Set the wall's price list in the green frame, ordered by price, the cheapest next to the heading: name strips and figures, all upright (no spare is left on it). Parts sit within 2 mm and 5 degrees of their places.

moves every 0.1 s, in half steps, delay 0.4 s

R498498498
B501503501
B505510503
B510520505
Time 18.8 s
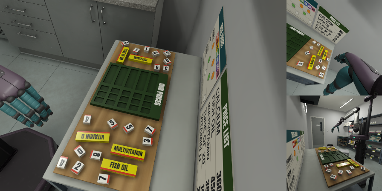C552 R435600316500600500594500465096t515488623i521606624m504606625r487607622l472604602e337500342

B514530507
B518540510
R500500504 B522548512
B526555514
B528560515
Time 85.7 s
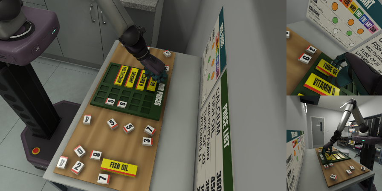C552 R521656396500600500597500477031t515524624i524570626m506570625r490542556l478542551e449528399

R498514498
R498512500
R498508500
R498506500
hold
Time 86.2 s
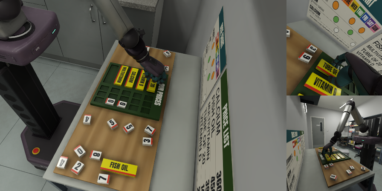C552 R521659396500600501598500478031t515524624i524570626m506570625r490542556l478542551e450530395

hold
hold
hold
R498496500t501515497i499492498m500492498
Rt500505499i500497499m500497499
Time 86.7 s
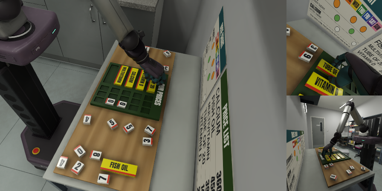C552 R521660396500600501598500478031t515524624i524570626m506570625r490542556l478542551e451531395

R500496500t500499500i500501500m500501500
Rt500497500i500504500m500503500
Rt500496500i500504500m500504500
Rt500497500
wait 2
Rt501497500
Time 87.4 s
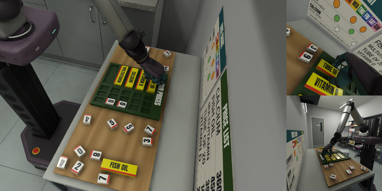C552 R522660396500600501598500478035t515522625i524572626m506572626r490542556l478542551e451531395

R498498498
R500498498t501496500
R502496498
R500492500t500496500
R500486500
R498480500
R498476498
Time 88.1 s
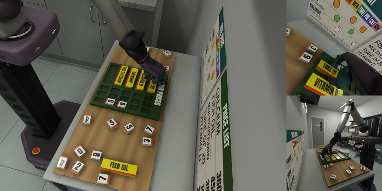C552 R522660396500600501598500478039t515520624i524574625m506575626r490542556l478542551e451531395

R498474500t500497500i500504500m500503500r500498503l500499501
R501476510500504500500t500498500r500498506l501498505
R507480522500510500500t500499500i500503500r500499505l500499504
R510488539500516502500r500500503l500499503e505500600
R516492547500520502500r500500502l501498503e507510633
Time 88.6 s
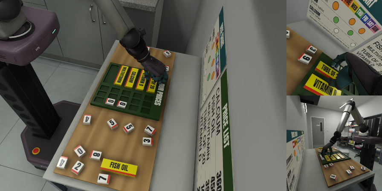C552 R522657396500600501598500478043t515517624i524575625m506575626r490542556l478542551e449529397

R517496551500522500500r500500502l501498503e503524668
R517500553500524500500e498548706
R519498557500524500500r500500502
R523494561498526498500r500500502l500501501
R527490565498526498500
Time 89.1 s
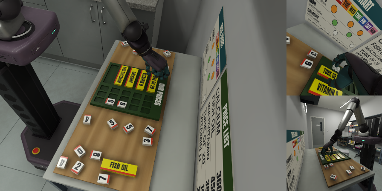C552 R524654402499600501595501469047t515516624i524578625m506578626r490540562l479539556e450529417

R527490567498528498500r500500502l500501501
R534492584498536498500l500500501
R539494604498544500500
R546498624498552500500
R545498630498554500500
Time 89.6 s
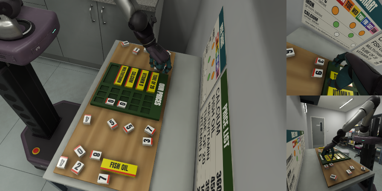C552 R528654413499600502589501455047t515516624i524578625m506578626r490540565l479539559e445543454

R542504618498552500500e493628526
R535510602498546500500
R524516575498536500500
R515520553500524500500
R509516526500514500500
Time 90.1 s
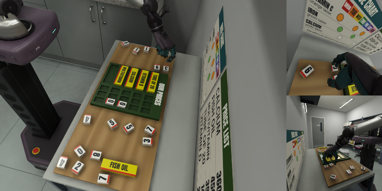C552 R536654434500600501572501431047t515516624i524578625m506578626r490540566l479539559e435574479

hold
R500502502
hold
hold
R498514498
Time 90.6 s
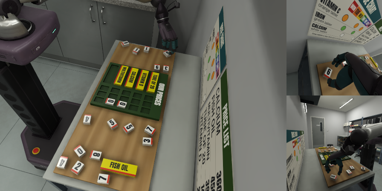C552 R542657450500600500554500416047t515516624i524578625m506578626r490540566l479539559e437589479

R498528498502500498500
R498536498
R498528500t500506500i500494500m500493500
R498516498t500512500i500488500m500488500
Ri500488500
Rt500504500i499498500m500498499
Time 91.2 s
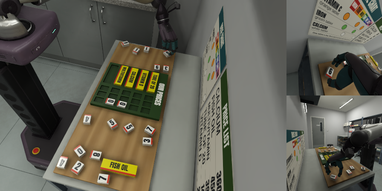C552 R542659450500600500553500415047t515516624i524578625m506578626r490540566l479539559e438590478

Rt501511497i499497498m500496497r500500497l500501498
Rt502519495i499494497m500493496l501500497
R496496498t502519495i499492498m500492497l501501497
R496486498t502519495i499490498m500490497r500500497l501501497
R496472498
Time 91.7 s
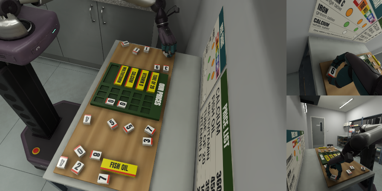C552 R542663450500600500553500415033t515522625i524570626m506570626r490540566l479539559e438592478

R491452488500496500500t501518495r500500497l500500498
R479438471500492500500r500500497l500500498
R459444442500484500500e465446524
R438460415500476500500r500501497l500501498e459438526
R422480386500468500500e465422516
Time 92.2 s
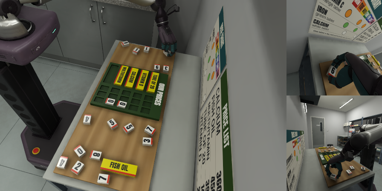C552 R542661450500600500553500415031t515524624i524570625m507570625r490540561l479540555e438591478

R412490371500464500500e478396499
R405496363498462500500r499501498l500501499e500366470
R405498365498462500500e521340433
R420498388498468500500e533346412
R438500415498476500500e535368404
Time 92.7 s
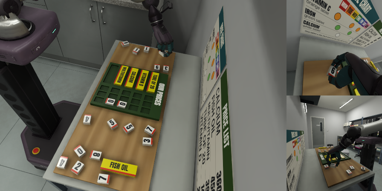C552 R533652436500600501565501424031t515524624i524570625m507570625r491541558l479541552e432579482

R453500438498482500500e531388395
R459500446498484500500e534390374
R461500446500486502500e535384330
R459498444500484502500e533386293
R461496442500484500500e521406285
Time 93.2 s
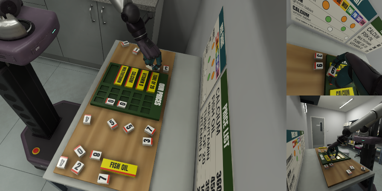C552 R517652412500600501580500440031t515524624i524570625m507570625r490542556l478542551e435550469

R461492442500482498500e508434310
R461492444500482498500e498456344
R459494440500480498500e491470365
R448498423500476500500e481476359
R433500402502472500500e470480344
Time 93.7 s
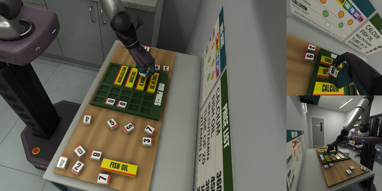C552 R509653400499600500587501450031t515524624i524570625m507570625r490542556l478542551e443524427

R425502394502470500500e458486334
R427506398502470500500e448494335
R440510417502474500500e451506361
R455514438500482500500e463512394
R474516463500490500500e481514435
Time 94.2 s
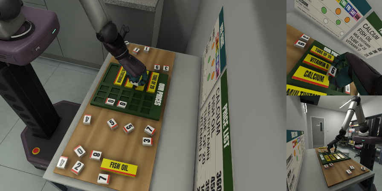C552 R498652383500600500594500465031t515524624i524570625m507570625r490542556l478542551e439519398

R487514483e496512466
R494510494e503510486
Re502504494
hold
hold
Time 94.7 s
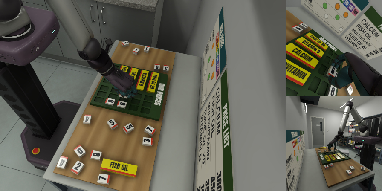C552 R490655371500600500597500477031t515524624i524570625m507570625r490542556l478542551e433520379

hold
R498504500500496498500
R500510500500494498500
R500514498
R500514498500496500500
R498514500e512512497
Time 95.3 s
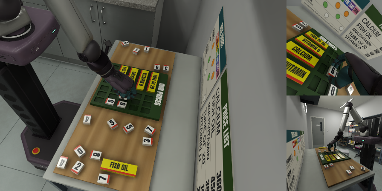C552 R490656371499600500597501477031t515524624i524570625m507570625r490542556l478542551e433521376

R498512502e512510501
R498510502e510508501
R498508500e508506498
Re504504498
hold
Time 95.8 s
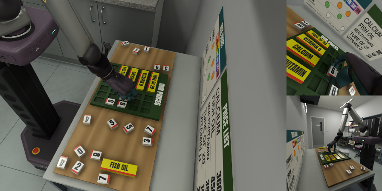C552 R490658371500600500598500480031t515524624i524570625m507570625r490542556l478542551e434523374

hold
hold
Rt502514497i499493499m499493498r500501500
Rt501505499i500498499m500498499
Rt500499500i500501500m500501500r500499500
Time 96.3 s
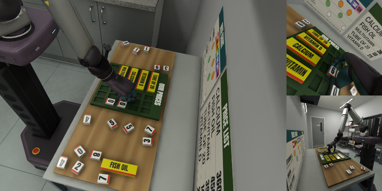C552 R490660371500600500598500480031t515524624i524570625m507570625r490542556l478542551e436525374

Rt500497500i500503500m500503500r500499500
Rt500497500i500503500m500503500
Rt500498500
Rm500502500r500500502l500499501
Rt500499500r500499504
R498498500t500499500l501497504
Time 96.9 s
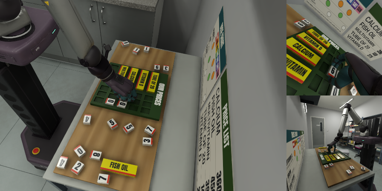C552 R490660371500600500598500480035t515522624i524572625m507571625r490541556l478542551e436525374

R498492500i500501500r500499506l501498505
R498484500l500499503
R498474500r500500504l500500502
R498468500r500500503l500500503
R504468494500492500500t500505500i499498500m500498500r500500501
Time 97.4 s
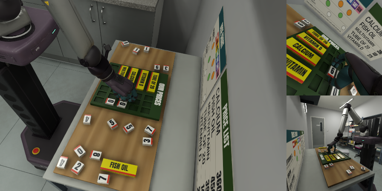C552 R490660371500600500598500480039t515520624i524574625m507574625r490541560l478540553e436524374

R511476485502484500500t500501500i500498500r500500501
R524484467502466500500t500507499i499497500m500497499
R534492452502452500500t500499500i500499500m499500500
R543496438500442500500m500501500
R548496428500438498500m500501501
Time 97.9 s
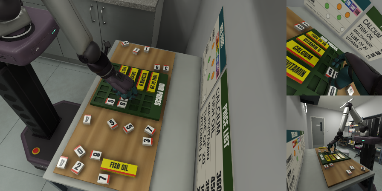C552 R490655371500600500598500482037t515521624i524574625m507573625r490540565l478539559e431521373

R550494422500436498500e381668316
R556492415500430496500
R561492411500424496500
R563494411502420496500
R558500415502420498500
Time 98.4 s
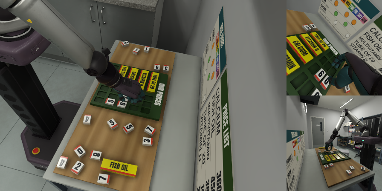C552 R498655361498600500598502518036t515522624i524572625m506573625r490540566l478539559e413539340

R552506425502426500500
R543512440500436500500
R532518458500454500500
R519520473500470500500
R509514486500484500500
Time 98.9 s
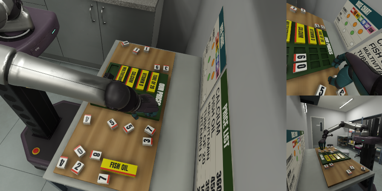C552 R510653345500600500579500561036t515521624i524572625m506573626r490540566l478539559e408570325

hold
hold
hold
hold
hold
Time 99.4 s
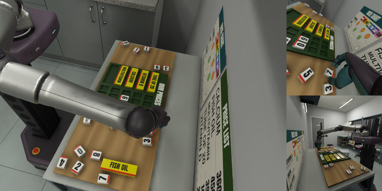C552 R517657336500600501555500583036t515521624i524572625m506573626r490540566l478539559e421584329

hold
R500498504
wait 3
R498514504
R498528504500498500500
R498536504
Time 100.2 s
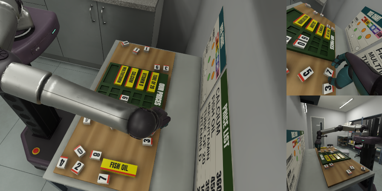C552 R517657336499600500555500583036t515521624i524572625m506573626r490540566l478539559e421584329

R498528502t500505501i500495501m500494500
R498516502t500511501i500489501m500488500
Rt500511500i500489500
Rt500506499i500496499m500496499
Rt501513496i499495498m499494497r500501498l501501498
Rt502520493i499492497m499491496r500500497
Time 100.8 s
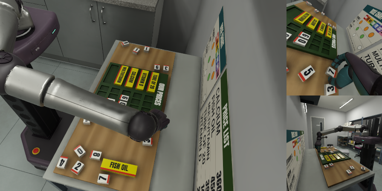C552 R517662336499600500554500584032t515523624i524570626m506570626r490540566l478539559e422587329

Rt502521493i499491497m499490496l501500497
R500488502i499489497m500489496r500500497l500500498
R498474502r500500497l500500498
R498452506500508498500l500500498
R494438510500520498500i498490497r500500497l501501498e467460486
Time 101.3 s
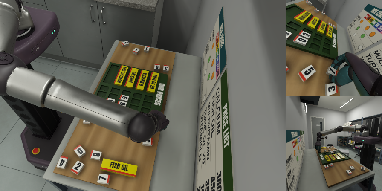C552 R517663336499600500554500584021t515529624i524565626m506565625r490541564l479540558e422587329

R491444520500542500500e447446483
R487458525500562500500r500501497l500501498
R484480535500580500500
R482490539500590500500
R480496543500596500500r499501498l500501498
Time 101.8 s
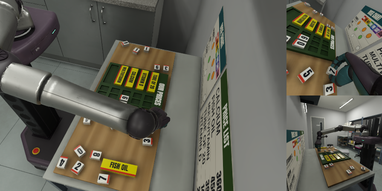C552 R517656337500600500559500581021t515529624i524565626m507565625r490540560l479540554e418581327

R480500545500596500500
R480500541500588498500
R482498535500580498500r500502499
R484496529500572498500
R487494525500568498500
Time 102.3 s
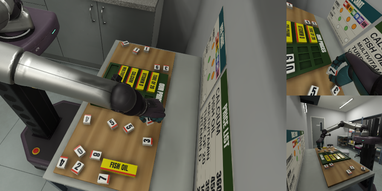C552 R514652343499600500594501535021t515529624i524565626m507565625r490541557l478541552e412556331

R489492523498566498500
R489492521498564498500
R489492523498566500500
R489494525498568500500
R487496529498574502500
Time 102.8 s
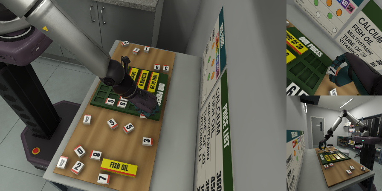C552 R510653351499600501598501482021t515529624i524565626m507565625r490543556l478542551e433529364

R486496531498580502500
R484498535498584502500
R484498539498590502500e539582726
R484500541498594502500e525600710
R484500543498598502500e513610683
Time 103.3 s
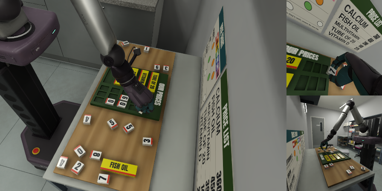C552 R508652355500600501579501438021t515529624i524565626m507565625r490543556l478542551e448527404

R484502543498598502500e507610647
R484506539498588502500
R484512533498576502500
R487518525500558502500
R489522517500540502500
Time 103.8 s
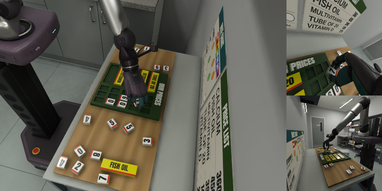C552 R505652362501600501532501405021t515529624i524565626m507565625r490543556l478542551e453540438

R494518510500522502500
R494516504
hold
hold
hold
